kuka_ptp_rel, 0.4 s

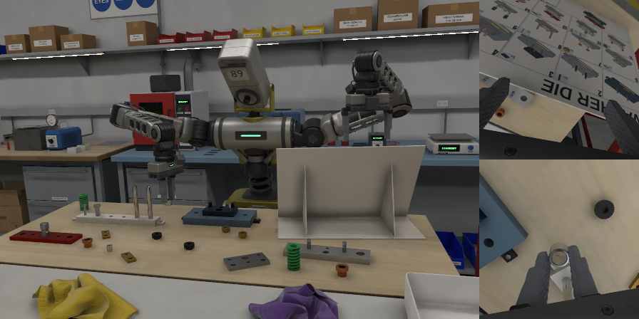R joints 118 50 -115 113 -75 81 -13, 403 -209 107, 0 0 -100, 94 -34 0, 23. L joints 162 70 -130 100 -64 115 -134, 335 395 294, 0 0 -100, -33 95 0, 110. Torso joints 392. Base. Camera 1572 344 467, -95 -25 -19, -25 97 -4

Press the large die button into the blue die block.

R: PTP_REL {A1 2.05, A2 -11.99, A3 3.80, A4 9.46, A5 4.00, A6 -4.55, A7 19.86}
R: GRIP(0.0)
L: PTP_REL {A1 0.06, A2 -0.25, A3 0.09, A4 -0.29, A5 0.17, A6 0.16, A7 -0.05}
SET_torso({t1 -1.9})
